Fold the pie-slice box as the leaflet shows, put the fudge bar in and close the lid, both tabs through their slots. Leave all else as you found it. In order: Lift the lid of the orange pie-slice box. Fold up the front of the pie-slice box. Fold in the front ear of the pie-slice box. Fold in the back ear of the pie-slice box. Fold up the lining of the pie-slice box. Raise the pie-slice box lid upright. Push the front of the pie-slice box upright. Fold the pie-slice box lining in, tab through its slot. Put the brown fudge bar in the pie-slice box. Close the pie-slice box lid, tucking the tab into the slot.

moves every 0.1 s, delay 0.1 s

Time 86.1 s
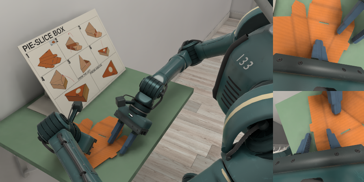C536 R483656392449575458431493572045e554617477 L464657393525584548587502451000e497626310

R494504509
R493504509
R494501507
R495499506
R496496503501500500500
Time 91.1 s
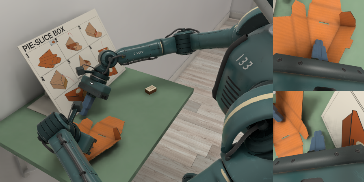C536 R452653429458576451424501566000e546606478 L464657393525584548587502451000e497626310

R514501487500509500500
R518500489500511500500
R521501488500513499500
R523505484500514498500
R519505481500516498500
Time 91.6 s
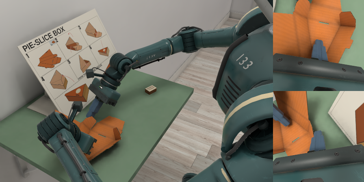C536 R460652422448576462440499580000e551606482 L464657393525584548587502451000e497626310

R510499483500518499500
R505498482499518499500
R500500482499517500500
R497502484500515500500e488509483
R495504485500512500500
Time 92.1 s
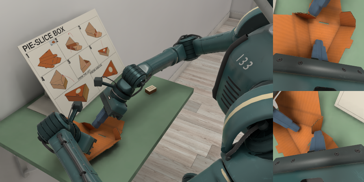C536 R464652412439576480469500595000e551612478 L464657393525584548587502451000e497626310

R496504488500510500540
R507500497500513499540
R518493509500517499540
R523492519500518500536
R522494525500519500500
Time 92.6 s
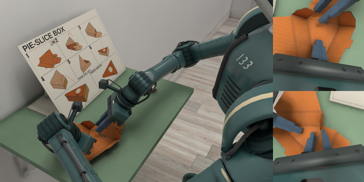C536 R469651411436576496495500600023e548616472 L464657393525584548587502451000e497626310

R517499525499519498500
R512503521497518497500
R509507518496518497500
R507509516496518496500
R505509515496518496500e498501499
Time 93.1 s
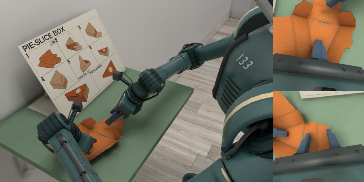C536 R477651422440579515529505595045e554620474 L464657393525584548587502451000e497626310

R505510514497516497500e495494502
R503513509498510498500e498496502
R500515503
R499511500
hold
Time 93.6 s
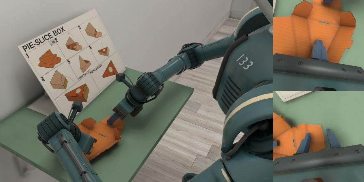C536 R479655427446581522547508588045e554619474 L464657393525584548587502451000e497626310

hold
R497507496
R495506493e492497496
R494505491499499499500e491494498
R494504490e492495498
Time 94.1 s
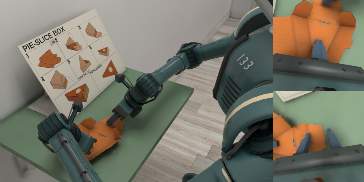C536 R479656426447581524548505587046e552619474 L464657393525584548587502451000e497626310

R496502493e496497499
R497499496e499498500
R497497497
R497494497
R496493496498499501500
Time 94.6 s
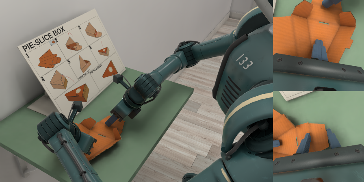C536 R478655424447582523548506588046e549617473 L464657393525584548587502451000e497626310

R496492495496499501500
R495490494492499502500
R495488493489499502500
R494488491486498503500
R493489490485498503500
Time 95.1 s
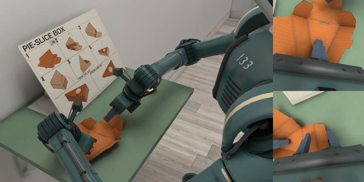C536 R477649423446583514548517586046e550615475 L464657393525584548587502451000e497626310

R494490490484498503500
R493489490483497503500
R492489489484497503500
R491488488485498503500
R491490486487498503500
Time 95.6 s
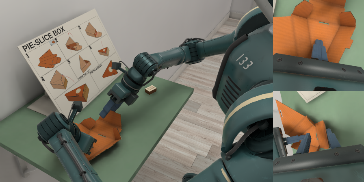C536 R474642417441580487542544579045e555616478 L464657393525584548587502451000e497626310

R491492486490498502500
R490495484493499501500
R490497484495499501500
R493499490497499501500
hold
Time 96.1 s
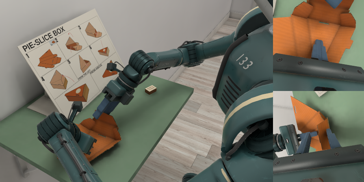C536 R470638409439575474539557573045e554618475 L464657393525584548587502451000e497626310

hold
hold
R497494499498500501497
R495489497496500501500
R493491494494500501500e497498500
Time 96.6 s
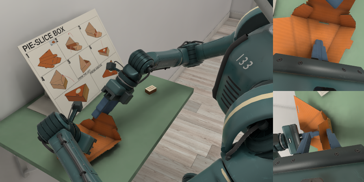C536 R469636409438574472538559571042e553618475 L464657393525584548587502451000e497626310

R493499491494499502494
R494505491495499502500
R494509492497500501500
R495511494498500501500
R497511496498500501500
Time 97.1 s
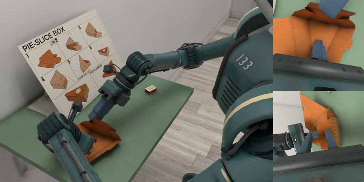C536 R466637404437569466536566566036e553619474 L464657393525584548587502451000e497626310

R498507498
hold
hold
hold
R497504498499500499497
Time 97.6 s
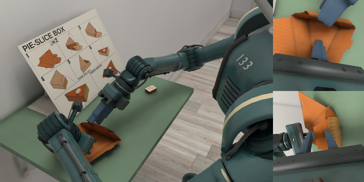C536 R466639403436568465535567566036e554621473 L464657393525584548587502451000e497626310

R496506495
R496507495500500500500
R496506496
R497505498
R498503500500500499505
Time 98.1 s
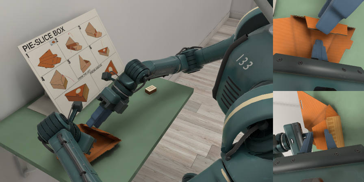C536 R465641401436568464535567565033e553622471 L464657393525584548587502451000e497626310

R501497504501500499500
R503491508502500499504
R504489511503500499500
R505493513503500498506
R506499515504500497500
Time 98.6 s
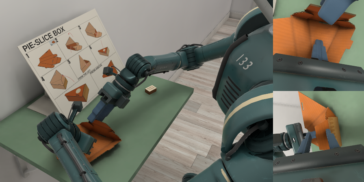C536 R466637405437570467536564568046e553620473 L464657393525584548587502451000e497626310

R507505516504499497506
R507510516504499497500
R507514515503499496504
R505518511504499495500
R502520506505499495500
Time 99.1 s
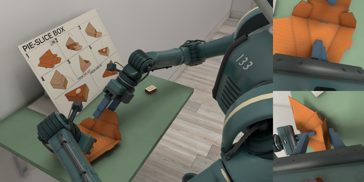C536 R471641413442576471539557572058e556618478 L464657393525584548587502451000e497626310

R498518499506499495500
R495516494507499494500e483496490
R493511490511500494500
R493504490514501495495
R495501492513501497500
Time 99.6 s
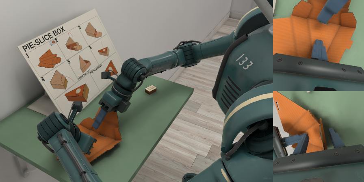C536 R469649410450585484543541581057e550617473 L464657393525584548587502451000e497626310

R496501495511501498500
R497502497510501498500
R497502497510501498497
R497507496511501497500
R497510496513500496500
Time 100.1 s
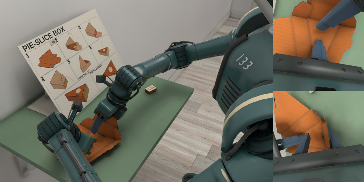C536 R468649408454589504546521586050e540614465 L464657393525584548587502451000e497626310

R498514498514500495500
R498515499513500495500e485492483
R499514500509500496500e489491490
R499516499504500498500e495495495 L502512499
R499518499 L502502500498498499500
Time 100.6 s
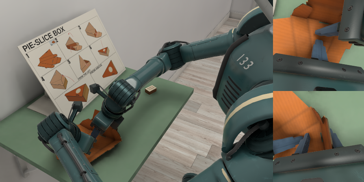C536 R468653407461589524548498588052e532610456 L464657393525584548587503451000e497626310

R499520498 L501489498499498498540
R499520498 L494475487502499498540
L484469473504499497540
L479476464506500496540
R498514496 L476485461507500496540
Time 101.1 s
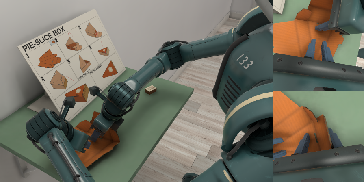C536 R468655407461589524547497588051e531609456 L461647386526582551588501453023e496623306

L475495459507500496540
L476506461507500496540
L482524472507500496540
L490536484506500497540
L496527494503500498540
